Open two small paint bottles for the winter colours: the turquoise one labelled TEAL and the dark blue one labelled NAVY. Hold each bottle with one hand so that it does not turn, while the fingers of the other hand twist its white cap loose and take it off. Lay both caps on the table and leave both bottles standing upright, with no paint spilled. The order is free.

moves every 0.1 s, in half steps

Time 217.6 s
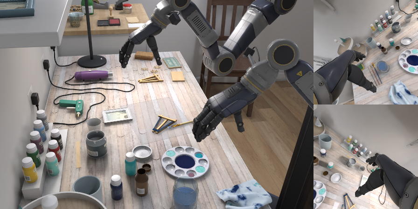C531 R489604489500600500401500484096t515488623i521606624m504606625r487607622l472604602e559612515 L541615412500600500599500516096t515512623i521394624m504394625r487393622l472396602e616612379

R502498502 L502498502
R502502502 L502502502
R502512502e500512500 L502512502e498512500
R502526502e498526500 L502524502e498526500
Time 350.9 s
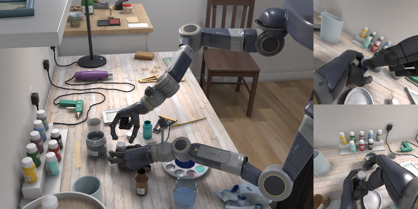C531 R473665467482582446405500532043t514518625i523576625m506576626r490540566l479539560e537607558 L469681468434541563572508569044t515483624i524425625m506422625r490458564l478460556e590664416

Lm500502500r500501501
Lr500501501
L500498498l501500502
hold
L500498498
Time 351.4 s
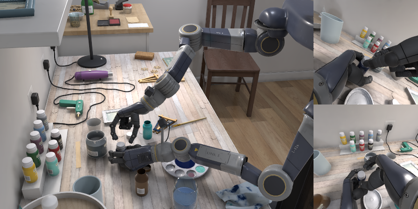C531 R473665467482582446405500532043t514518625i523576625m506576626r490540566l479539560e537607558 L468681468434541563572508569043t515482624i524424625m506424625r490460566l479461559e589664416

L498498498
L498498496e491492493
L498498496
hold
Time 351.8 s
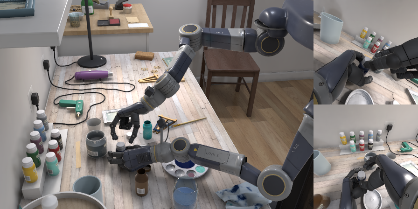C531 R473665467482582446405500532043t514518625i523576625m506576626r490540566l479539560e537607558 L468681467434541563572509569043t515482624i524424625m506424625r490460566l479461559e589663415

L500498498
L500498498
hold
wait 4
L502498498
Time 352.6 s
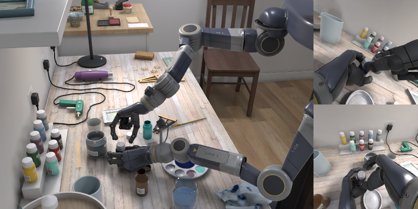C531 R473665467482582446405500532043t514518625i523576625m506576626r490540566l479539560e537607558 L467681467434541563572509569043t515482624i524424625m506424625r490460566l479461559e588663415

hold
hold
hold
R500506496502508500500t501503499i500499500m500498499 L502498502t500496500i500502500m500502500
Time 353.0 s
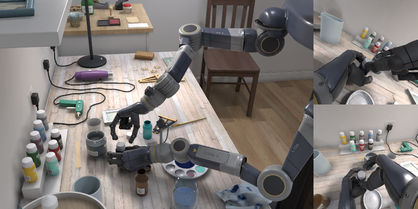C531 R473665467482582446405500532043t514518625i523576625m506576626r490540566l479539560e537607558 L467681466434541563572509569043t515482624i524424625m506424625r490460566l479461559e588663415

R497514492502516500500t501510499i500496500m500495499r500500498l500500498 L504498502t501487498i499506499m500506498r500500498l500500499
R497516488502516500500t501505499i500498500m500497499r500500499l500500499 L504498502t500494499i500503499m500503499r500500499l500501500
R499516488502514500500t501513497i500493499m500493498r500500498l500501498 L504498502t500503500i500499500m500499500r500500501l500500501
R501512490502510500500t500495501i500501501m500502501r500500501l500500501 L506498505r500500501l500500501
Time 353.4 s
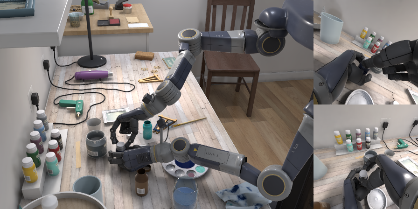C531 R472669465476583450410500543027t516528623i523571625m506570624r490540565l479539558e535610551 L468681467434541563572508569036t515477624i524427625m506427625r490460566l479461560e588663415

R501508494500506500500i500502500m500503501 L506498505i500498501m500498501
R500504498t499490502 L504498504
Rt499496500
Rt500499500
Rt500507500i500497500m500496500 Lt500496500i500504500m500504500
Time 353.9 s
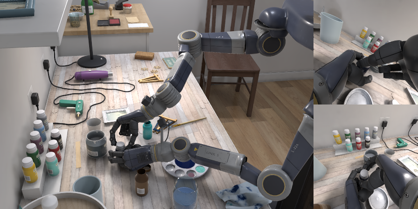C531 R472670464475583450411500545040t515519624i523574625m506574625r490540566l479539559e535611549 L468681468434541563572508569040t515481624i524426625m506425625r490460566l479461560e589663415

Rt500513500i500489500m500488500 Lt500495500i500505500m500505500
Rt500513500m500488500 Li500505500m500505500
Rt500510500i500489500m500494500 Lt500496500i500505500m500505500
R502500498t501510497i500499499m500496498r500500499 Lt500497500i500505500m500505500
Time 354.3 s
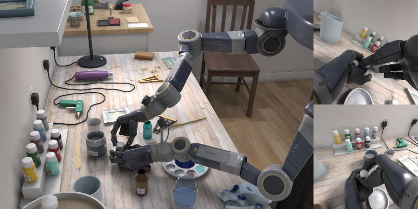C531 R471670464475583450411500545026t515526625i524566626m507567627r490540566l479539559e535610550 L468681468434541563572508569030t515476624i524431626m506431625r490460566l479461560e589663415

Rt503529488i498491496m499488493r500500497l500501498 Lt500497500i500505500m500505500
Rt506543478i497482492m499479489l501500497 Lt500497500i500506500m500505500
Rt506544476i497477491m499476488r500500497l501500497 Lt500497500i500506500m500505500
Rt506543477i497476491m499474488r500500497l501500498 Lt500496500i500501500m500505500
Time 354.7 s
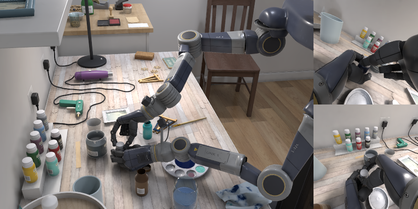C531 R472670464475583450411500545022t515530624i524567625m508568625r490540563l479539557e535611549 L468681467434541563572508569020t515472624i524437626m506438625r490460566l479461560e589663415

Rr500500497l500500498 Lt500496500m500505500
Rt506544476r500500497l500500498 Lt500496500m500505500
Ri495479492r500500497l500500498 Lt500496500m500500499
Lt500496500m500499499
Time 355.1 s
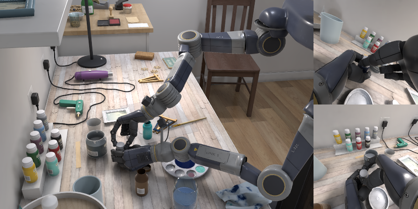C531 R472670464475583450411500545022t515529624i525566625m511567625r491540559l479539554e535611549 L468681468434541563572508569014t515467624i524436626m506440626r490460566l479461560e589663415

Rt507545475r500501497l500501498 Lt500496500
Lt500492498i499506498m500506498
Lt503472488i497517494m499516493r500500498l500500498
Rt508545476r499501499l500501499 Lt506456473i496526489m498525486r500500497l501500497
Lt507453467i496526488m498526484r500500497
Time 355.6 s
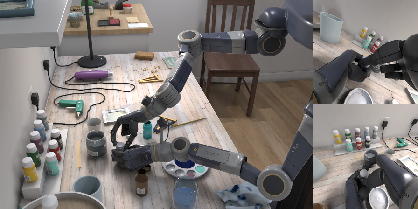C531 R472670464475583450411500545023t515529624i525566625m511567625r491541557l479540552e535611549 L468681468434541563572508569006t516463623i523441624m507443625r490459564l478461559e589663415

Lt506455469m498523485r500500497l501499497
Rt508545475r500502499l500501499 Lt505457471i498522490r500499498
Lt503458471r500499498l500500498
Lr500499498l500500498
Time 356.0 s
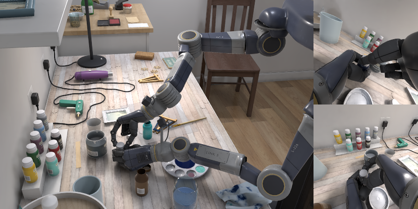C531 R472670464475583450411500545023t517529624i525566625m511567625r490543556l478542551e535611549 L468681468434541563572509569000t519460622i522443623m506446624r490457561l479460555e588663415

hold
R502500502500500500500 Lr500500499l500499498
R502500502502486504500e501496510 L505496494
R504500502503470506500 L507496495
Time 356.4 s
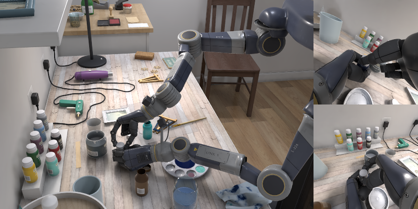C531 R472670464476583449410500543023t517529624i525566625m511567625r490543556l478542551e535610550 L468681468435541563572509569000t519460621i521443623m506447623r490454559l479460553e589663415

R504500504503464508500 L507496495t502458472i498521491m499519487l500499498
R504498502503462510500e505490529 L507496495t501460475i498519492m499518488r500501499
R504500500501462510500 L509496495t499466480i499516494m499515490
R504500500501462508500t500546475 L509496495t498468483i496512496m499514491l500499499
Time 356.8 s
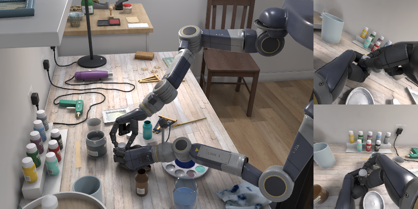C531 R473670464485583446401492514022t524528625i524566625m510565625r490543556l478542551e537608557 L469681467434541563572508569000t519460621i529444623m506447623r490455558l478459551e590664415

R504500502501462508500 L508496497t499464478i492513495m499516489r500501499
R504498502499464508500t497546475m495479489e501472510 L506494497t500460475i494519492m498518488r500501499
R504500502497478506500 Lt500458472i496521490m498518487r500501499
R502500502500492502500t494546475m497480491 L502496496i494520491r500501499
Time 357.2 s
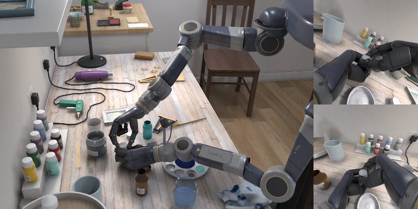C531 R473670464493582443401486491021t525529624i523566625m505563624r490543556l478542551e537605560 L470681467434541563572508569000t520460621i527444623m506448623r490456556l478458550e591664415

Rt494545475m500482492 Li493517493
Li496518492r500501500
R502502504500498500500t493545475i498477491
R499502506500486500500
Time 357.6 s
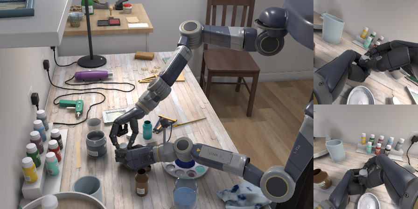C531 R474670463494582443402486490021t524530624i523567625m505564625r490543556l478542551e537604560 L470681467434541563572509569000t520459621i523444622m505449622r490456555l478458550e591664415

R499504508500476498500t493544476
R495504508502472500500 Lt498459473i498518493m499516490
R491500509500472502500t491544476e495404407
R491498509500474502500e499454434 Lt497459472i497517493m499515490
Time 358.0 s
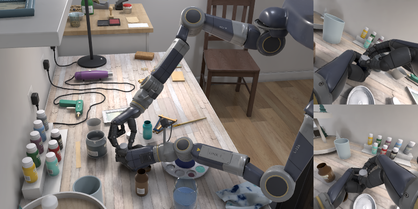C531 R473670463506582442406486470021t525528624i523567625m504562624r490543556l478542551e535586547 L470681467434541562571508570000t520459621i527447622m506450622r490456555l478458550e591664415

R495500512502480500500t489545475i498478492m501483492e499486466 Li494511495
Re500496484 Lt496461474i494509496m499513491
Lt495462476i494510496m499513492
R499500510 Lt495461475i495515494m499514491
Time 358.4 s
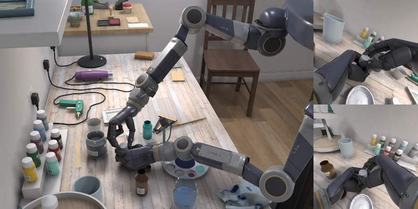C531 R473670463510582443408486463021t525528624i524566625m504562624r490543556l478542551e535584544 L470681467434542562571509570000t520459621i525445623m505450622r490456555l478458550e590664415

Lt496460473i495517493m499515490
R497500508500486500500e497510492
R495500506500472500500e495522489 Li497519491
R495502506502472500500i498479492m501485493 Lt495460473i500521490m498513491
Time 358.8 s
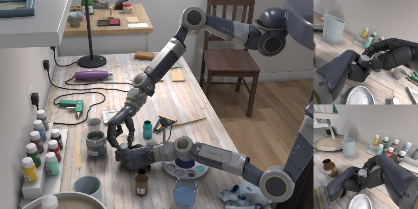C531 R473670463516582444412486455021t521528624i524567625m505562624r490543556l478542551e535586543 L470681467433542562571509570000t520458621i520445622m506450622r490456555l478458550e590664415

Rt491545475 Li499519491
Li497515494
Rt498543476i495475491m500483492
R510504499500496500500t510518491i496485495m499483492 Lt495461474i498511495
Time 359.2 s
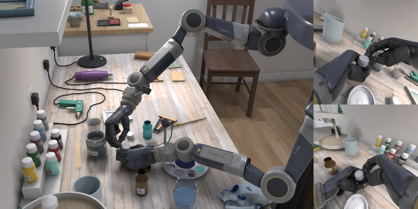C531 R472670464518582446414486450000t508557613i525556622m507561624r490543556l478542551e535587541 L471681467434541563572509569000t519459621i520447622m507450622r489456555l478458550e591665415

R510504501t510513495m498480491 Li499515493m498512492
Rt509508498i496488496
R508502503t505503499i497490496m503483492r500499501l500499501 Lt495462475i498511495
R504496504t501486507i498499499m501506503r500500503l500500502 Lt496461474i499512494m499515489
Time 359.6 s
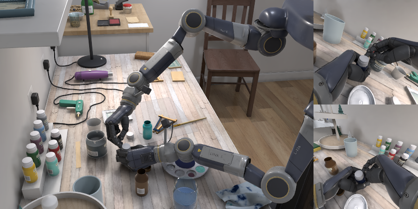C531 R472670464518582446415486449000t515563612i524556624m504544617r490543556l478542551e535587542 L471681467434540563571509569000t519459621i521448622m505449622r490456555l478458550e592665415

R500488504t500465512i500513502m501522508r500498505l501497505e499504506 Lt496460473i499513494m499516489
R500478504t499455513i501519502m501531509r500498508l501498507e501500512 L498500496
R502476504500506498500t498456512i501519503m500530508e503492514 Li497510496
R506482503502520496500i500511501m501516502r500499505l500500504e504484517 Lt495462475i497508497m498514490
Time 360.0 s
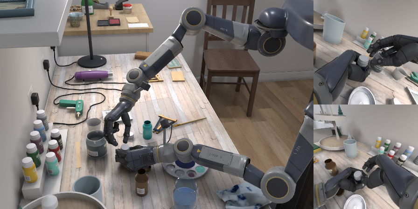C531 R471666465518582446414487450032t515525624i525573626m505571625r490541564l479539558e535585544 L470681466434541563572509569000t520458621i524448622m506450622r490456555l478458550e591665414

R508490501502532496500t500492501i499503500m501505500r500500502e507476511 Lt497476487i498505498m499509494
R510494501504536496500r500500501e506472497 Lt499496498i500502499m500502499
R510494501505536494500t501499500 Lt499502500i501500499m500499500r500500501
R508494501505536494500 Lt498502500i501499500m499498500r500500501
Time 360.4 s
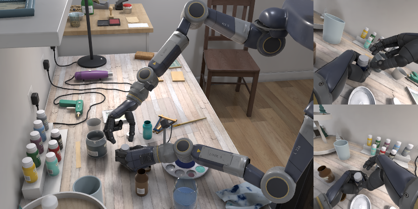C531 R472665465509583445405490470044t515517625i524576626m506576625r490540566l478539560e537579545 L470681466434541563572509569000t521460621i523446622m507449623r490456555l478458550e591665414

R508496501504536496500 Lt498502500i501498500m500497500r500500501
R510496499504536496500e508470459 Lt498506501i501493501m500491500r500501501l500501501
R510498499505538494500e508476463 Lt496520502i502480502m501478500r500504504l501503503
R510498501507538495500e503490472 Lt495524503i500481503m500475501r500502504l500502504
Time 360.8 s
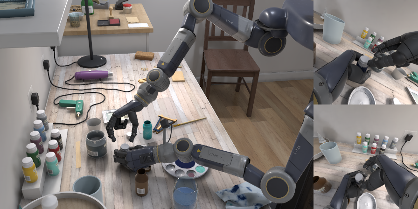C531 R473664465495585447400495502044t515517624i524576626m506576625r490540566l478539560e539572538 L470681466434541563572509569016t519468622i525437623m508437623r490458557l478459551e591664414

R510500501507536495500e500500484 Lt497514502i499488502m499485501r500502507l501502506
R510500501505536494500e495512489 Lt498504501m498497501
R510500501505536494500e490524495 Lm499503501r500501505l501500504
R510500501505536494500e488532497 Lr500500502
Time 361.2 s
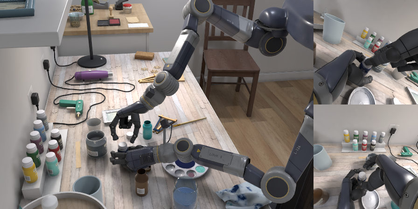C531 R474664466486587452403498526044t515517624i524576626m506576625r490540566l478539560e538574537 L470681466434541563572509569044t515483624i524425625m506423625r490460564l478461557e591664414

R508502501504530496500e488534495 Lt500499500r500500502l500500502
R504500500502516498500
hold
hold
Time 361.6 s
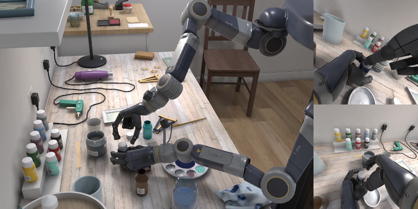C531 R475665466480588457409500542044t515517624i524576626m506576625r490540566l478539560e537577536 L470681466434541563572508569042t515482624i524425625m506425625r490460566l478461559e591664414

R502498500
Re497510508
Re492530521
R502500500e489548533
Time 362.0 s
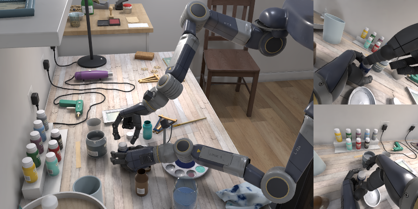C531 R475665466480588457409500542044t515517624i524576626m506576625r490540566l478539560e536580538 L470681466434541563572508569042t515482624i524425625m506425625r490460566l478461559e591664414

Re488558535
Re491564533 L502498500
Re493566527
Re497570528
